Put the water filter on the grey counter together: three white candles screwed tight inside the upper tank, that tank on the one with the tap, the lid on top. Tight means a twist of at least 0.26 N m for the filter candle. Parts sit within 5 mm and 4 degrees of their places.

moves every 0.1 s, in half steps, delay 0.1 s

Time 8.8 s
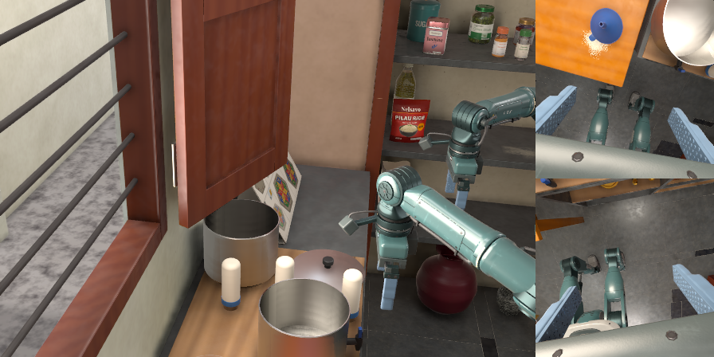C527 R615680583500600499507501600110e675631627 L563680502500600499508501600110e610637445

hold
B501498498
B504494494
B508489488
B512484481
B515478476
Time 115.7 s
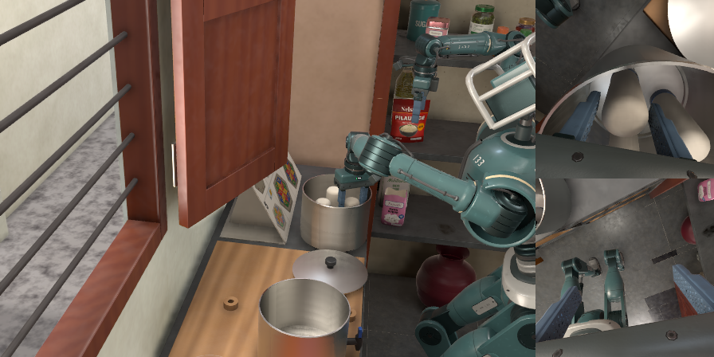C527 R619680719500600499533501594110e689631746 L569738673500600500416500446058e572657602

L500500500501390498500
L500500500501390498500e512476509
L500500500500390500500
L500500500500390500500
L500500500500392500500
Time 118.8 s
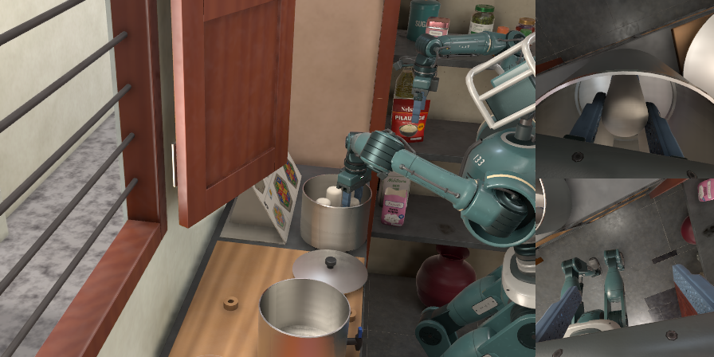C527 R619680719500600499533501594110e689631746 L569738673500600500420500440046e572658602

L500500500498608501500
L500500500498610501500
L500500500498610501500
L500500500498608501500e499508504
L500500500498608501500
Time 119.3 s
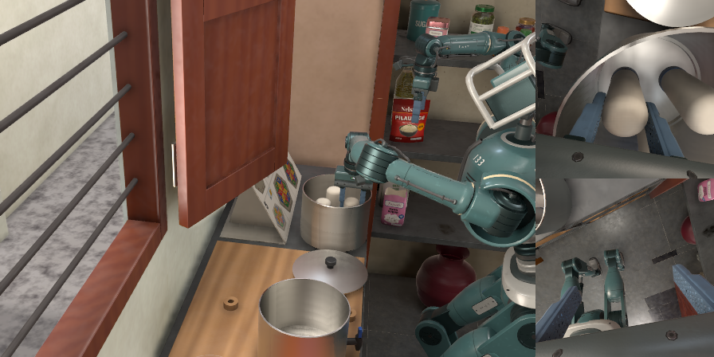C527 R619680719500600499533501594110e689631746 L569738673500600500407500538046e570663600

L500500500499608502500
L500500500499608502500
L502500501499610502500
L502500501499610502500
L502500501499608502500e498508499
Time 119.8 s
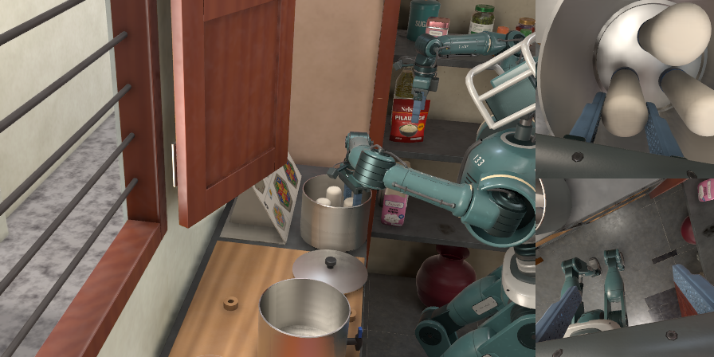C527 R619680719500600499533501594110e689631746 L569738673500600500485500599046e568668599

L502500501501608502500
L502500501501608502500
L502500501502608501500
L502500501502610501500e499504498
L502500501502610501500
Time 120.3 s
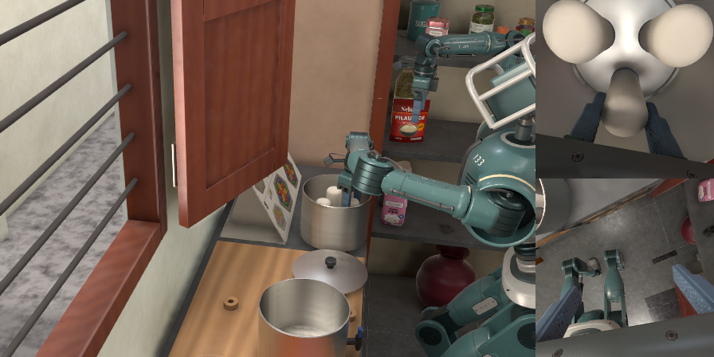C527 R619680719500600499533501594110e689631746 L569738673500600500577500564046e568670599

L502500501500600500500
L502500501500564500500
hold
hold
hold
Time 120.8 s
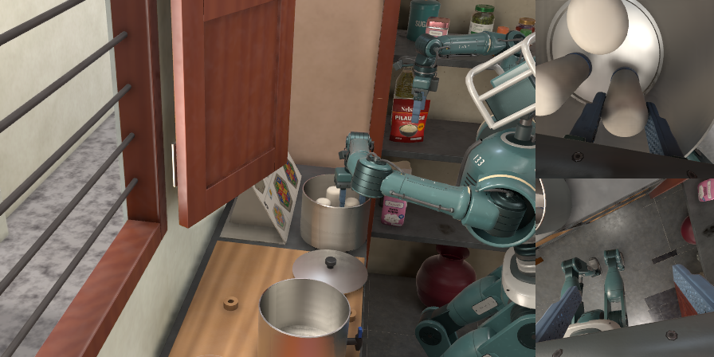C527 R619680719500600499533501594110e689631746 L569738673500600500599501510046e567671599

L502500501500500500512
hold
L500500500
hold
L498500499500476500500
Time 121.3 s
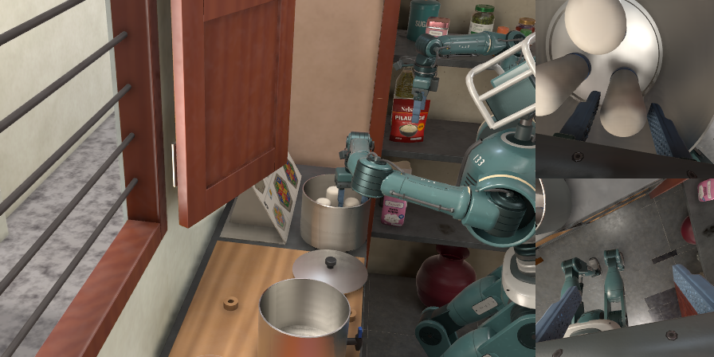C527 R619680719500600499533501594110e689631746 L570738673500600500599500510058e567671599

L500500500502432499500
L500500500502402499500
L500500500500394500500
L500500500500394500500e503484503
L500500500501392498500
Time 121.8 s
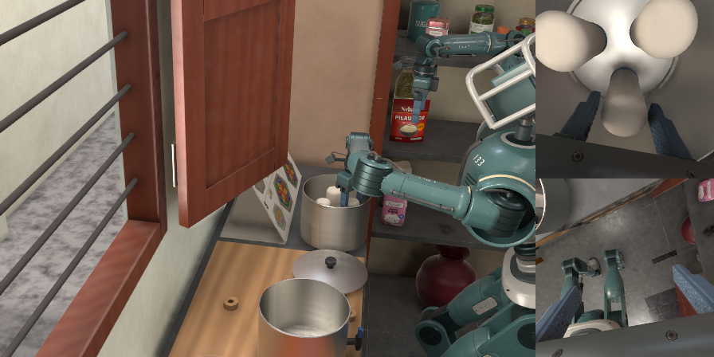C527 R619680719500600499533501594110e689631746 L569738673500600501559500581058e568669599

L500498500501392498500
L500500500500394500500
L500500500498394499500e505482503
L500500500501392498500
L500500500501392498500
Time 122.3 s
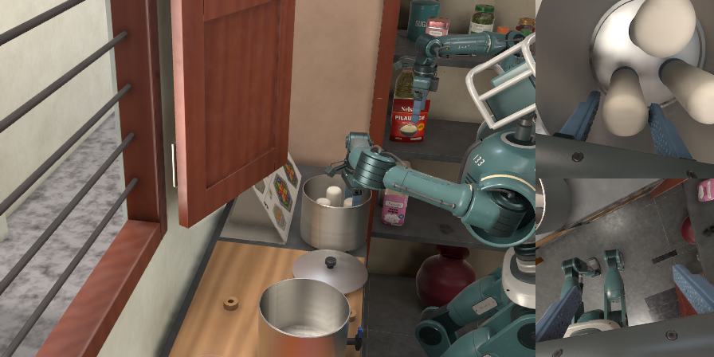C527 R619680719500600499533501594110e689631746 L569738673500600501461500592058e569666599

L500500500500394500500
L500500500500394500500
L502500501501394498500e507480506
L500500500499392498500
L500500500498392499500
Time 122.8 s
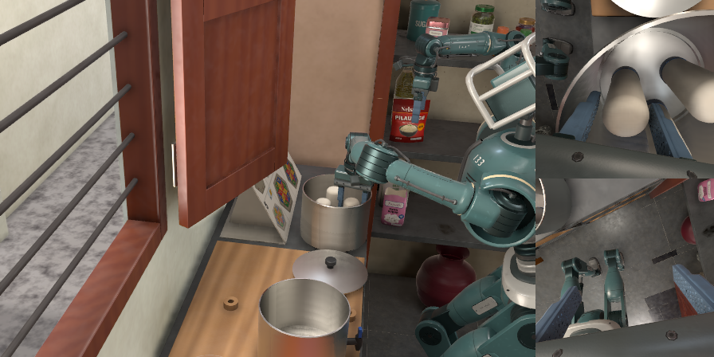C527 R619680719500600499533501594110e689631746 L570738673501600501403500526058e570662600

L500500500500394500500
L500498500500394500500
L500500500498394499500
L500500500500392500500e512476509
L500500500500392500500
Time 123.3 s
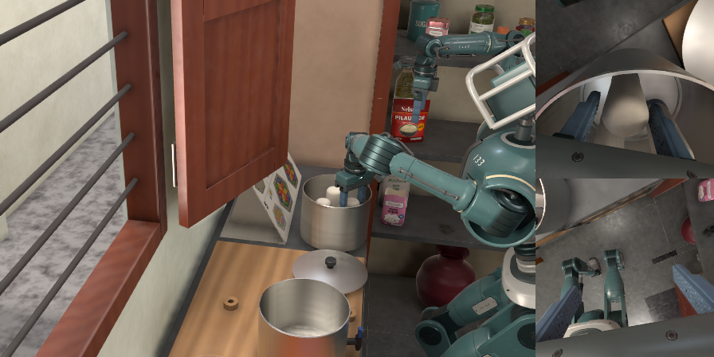C527 R619680719500600499533501594110e689631746 L570739673500600500435501424058e572656602

L500500500500394500500
L498500499500394500500
L500500500501392498500
L500500500501394498500e517474515
L500500500498394499500
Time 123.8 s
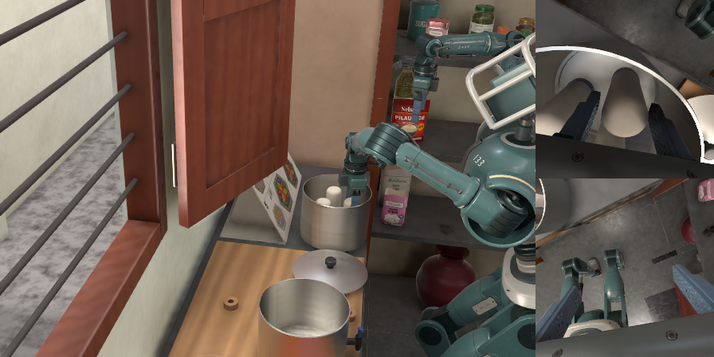C527 R619680719500600499533501594110e689631746 L569739673501600501530500405058e576650605

L500500500498392499500
L500500500500394500500
L500500500500394500500
L500500500500394500500
L500500500500418500500
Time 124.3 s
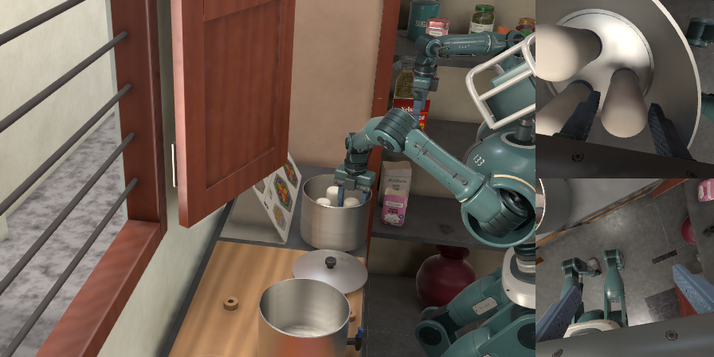C527 R619680719500600499533501594110e689631746 L569739673500600500597500476058e582643610

L500500500501460498500
hold
hold
hold
L501500498498502501478
L501500498498508501500
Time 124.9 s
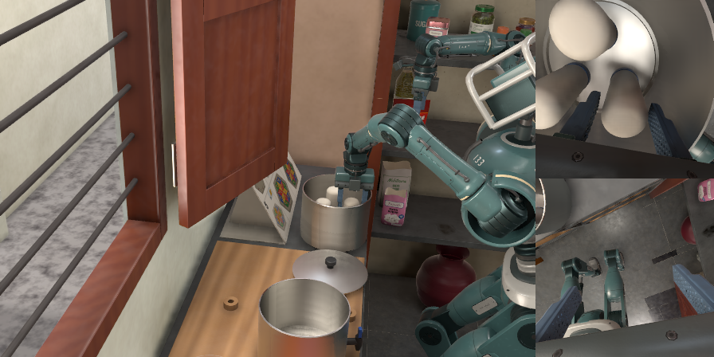C527 R619680719500600499533501594110e689631746 L569739673501600500600499493058e583642611

L500500500498544499500
L500500500500586500500
L500500500498604499500
L500500500499606498500
L500500500499606498500
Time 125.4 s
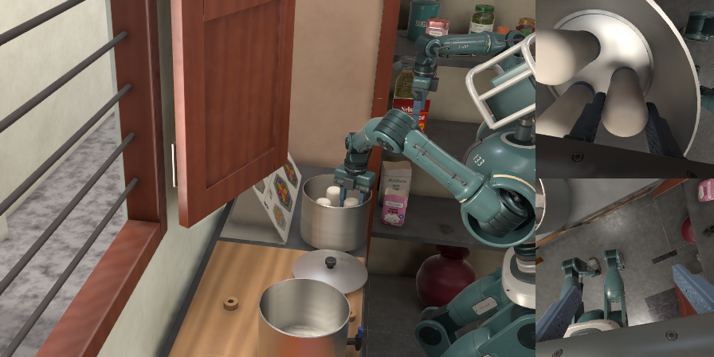C527 R619680719500600499533501594110e689631746 L569739673500600499576500435046e579647608

L502500501499606498500
L502500499499606498500
L502500499497606497500
L502500499496606499500
L501500498496606499500e490520497
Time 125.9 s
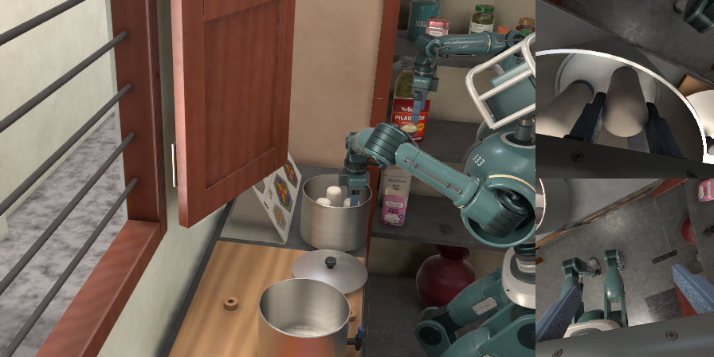C527 R619680719500600499533501594110e689631746 L569739673499600500485500401046e574654604

L501500498496606499500
L501500498496608499500
L501500498496608501500
L501500498496606501500
L501500498496606501500e497512503
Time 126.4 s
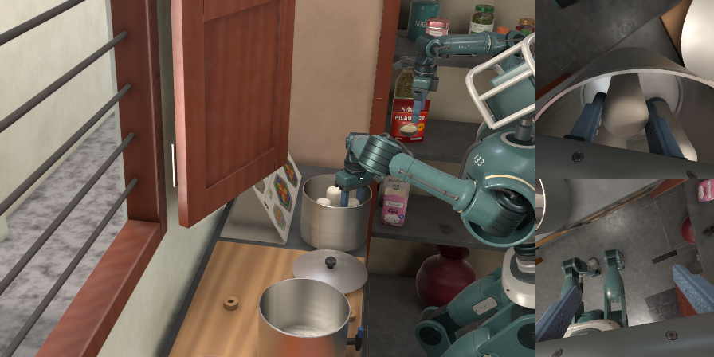C527 R619680719500600499533501594110e689631746 L569739673500600500408500461046e571660601

L501500498496606501500
L501500498496606501500
L501500498497606503500
L499500498497606503500
L498500499497608503500
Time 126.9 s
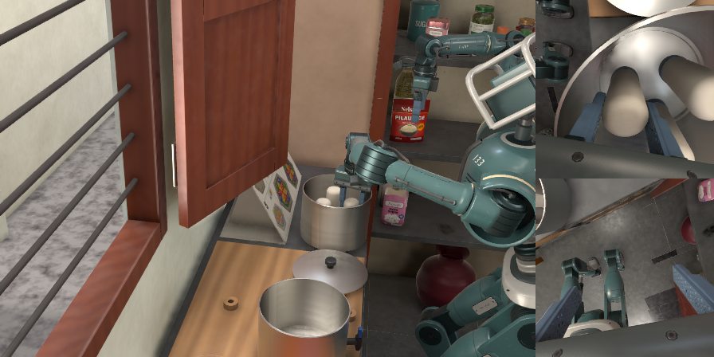C527 R619680719500600499533501594110e689631746 L570739673500600500418500557046e569665600

L498500499497606503500e499504502
L498500499499606502500
L498500499499606502500
L498500499499606502500
L500500500499608502500
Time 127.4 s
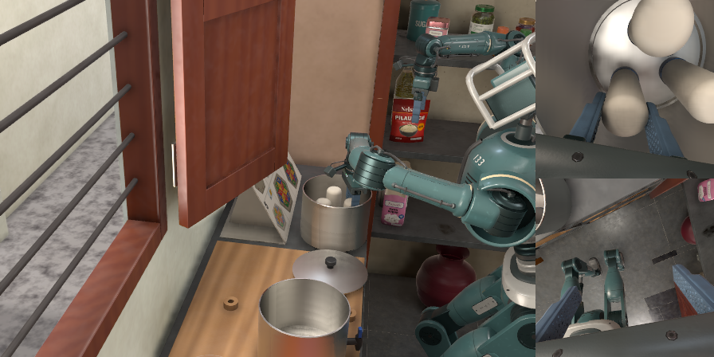C527 R619680719500600499533501594110e689631746 L570739673500600500504500600046e568668599

L500500500499606502500
L500500500499606502500e499506498
L500500500500608500500
L499500502500608500500
L500500500500598500500
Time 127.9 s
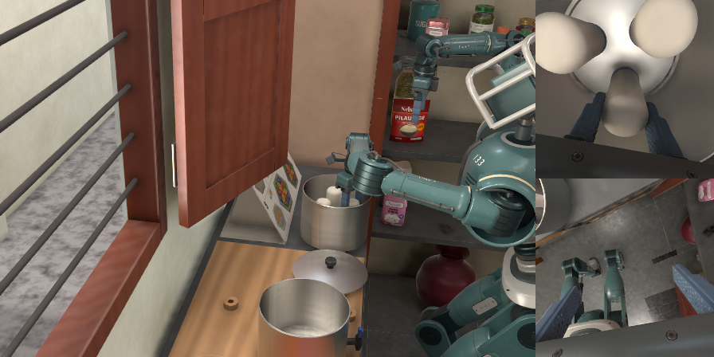C527 R619680719500600499533501594110e689631746 L570739673500600500587500549046e567671599

L500500500500560500500
L500500500500522500500
hold
hold
L499500502500500500512
